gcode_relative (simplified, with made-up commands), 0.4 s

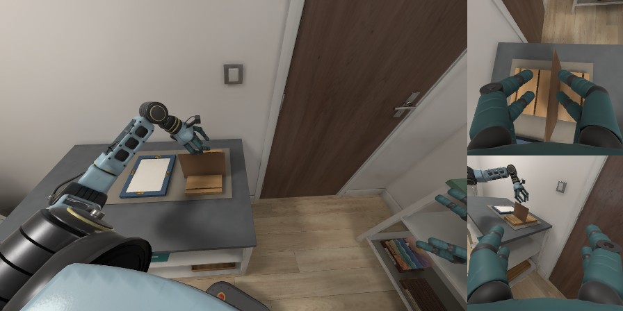R 445 -305 297, 35 94 -7, 91 -32 25, 112, tips 19 -66 131, 19 66 131, -19 66 131, -19 -66 131. L 506 357 202, 44 -40 -80, -81 -57 -15, 34, tips 19 25 131, 19 -25 131, -19 -24 131, -19 25 131. Base. Head 26 46. Camera 125 35 641, 62 30 -72, 44 -90 0

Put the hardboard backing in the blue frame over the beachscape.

T2 G91 G1 X0.3 Y-6.1 Z-20.5 A0.5 B0.3 C0.4 S24.2
T2 M100 (thumb) 0.0 -5.0 -0.3
T2 M100 (index) 0.0 4.7 -0.1
T2 M100 (middle) 0.0 5.3 -0.1
T2 M100 (ring) 0.0 -5.3 -0.1
